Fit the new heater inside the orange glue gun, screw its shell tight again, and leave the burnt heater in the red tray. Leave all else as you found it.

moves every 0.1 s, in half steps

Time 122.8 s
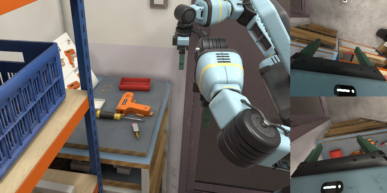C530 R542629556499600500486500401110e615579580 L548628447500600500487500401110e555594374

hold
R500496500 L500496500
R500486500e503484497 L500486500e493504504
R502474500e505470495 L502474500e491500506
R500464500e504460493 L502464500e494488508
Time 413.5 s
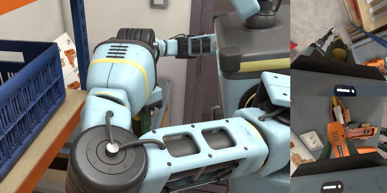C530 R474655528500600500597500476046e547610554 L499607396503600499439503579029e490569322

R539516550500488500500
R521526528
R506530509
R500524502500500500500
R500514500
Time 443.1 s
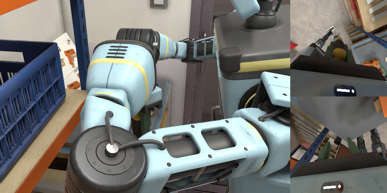C530 R482638487486584447572545553052e552616553 L499607396504600499439503579029e490569322

R518480440473458540500
R518480440475460541500
R518478440476462543500
R518478440476464545500
R521478441477466549500
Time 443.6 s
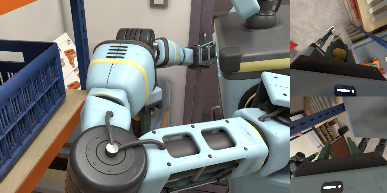C530 R487633471480562424525578557052e559622552 L499607396504600499439503579029e490569322

R521478441478468551500
R519476442476472553500
R519476442477476555500
R519476442479478555500
R519476442479482557500
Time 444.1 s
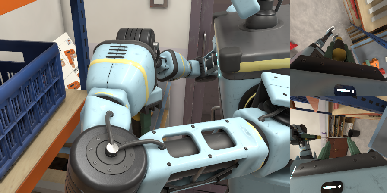C530 R492626455476532408468587539052e566634546 L499607396504600499439503579029e490569322

R519478444481486556500
R521476445479488559500
R520476446480492561500
R520476446480496561500
R521476445480498561500
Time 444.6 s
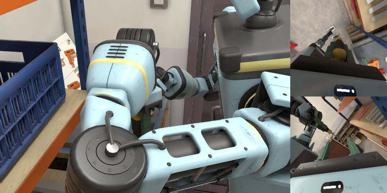C530 R498619439474500403423560520052e572648532 L499607396504600499439503579029e490569322

R520476448479502559500
R520476448479506559500
R520476448482510560500
R521476450481514558500e537538398
R520478454482514552500
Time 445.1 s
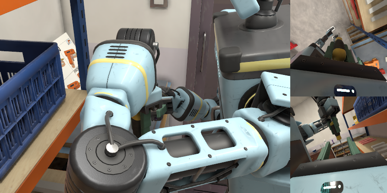C530 R504613425475468409403515521052e581660508 L499607396504600499439503579029e489569322

R516484463485512541500
R510488475491510529500
R505494488496506516500
hold
hold
hold
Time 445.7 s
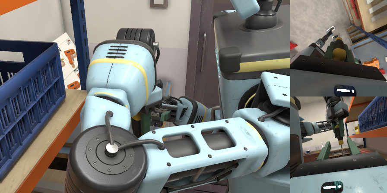C530 R506611421477458412404498526052e585663495 L499607396503600499439503579029e489569322

hold
hold
B499497498
B498492495
B496487492
B495483489
